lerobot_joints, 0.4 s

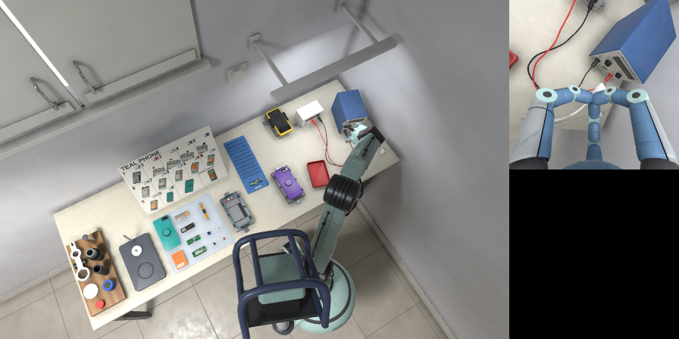R joints 67 23 90 36 39 12, 298 -556 167, 37 -33 -87, -22 -94 26, 2, tips 0 -10 132, 5 2 131, -9 5 133. Torso joints 157. Base. Camera -10 294 1596, 29 -24 -92, -61 -79 1
{"j1.pos": 66.9, "j2.pos": 23.3, "j3.pos": 90.3, "j4.pos": 35.6, "j5.pos": 38.7, "j6.pos": 12.4, "grip.pos": 1, "thumb_x.pos": 0.0, "thumb_y.pos": -10.4, "thumb_z.pos": 132.3, "index_x.pos": 5.0, "index_y.pos": 2.5, "index_z.pos": 131.3, "middle_x.pos": -8.9, "middle_y.pos": 5.3, "middle_z.pos": 132.5, "t1.pos": 156.5, "forward.pos": 0.0, "left.pos": 0.0, "turn_left.pos": 0.0}

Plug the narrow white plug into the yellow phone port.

{"j1.pos": 60.4, "j2.pos": 18.4, "j3.pos": 96.8, "j4.pos": 42.3, "j5.pos": 39.8, "j6.pos": -0.7, "grip.pos": 0, "thumb_x.pos": 0.0, "thumb_y.pos": -7.4, "thumb_z.pos": 130.3, "index_x.pos": 2.2, "index_y.pos": 0.6, "index_z.pos": 129.4, "middle_x.pos": -5.5, "middle_y.pos": 2.4, "middle_z.pos": 129.9, "t1.pos": 156.5, "forward.pos": 0.0, "left.pos": 0.0, "turn_left.pos": 0.0}
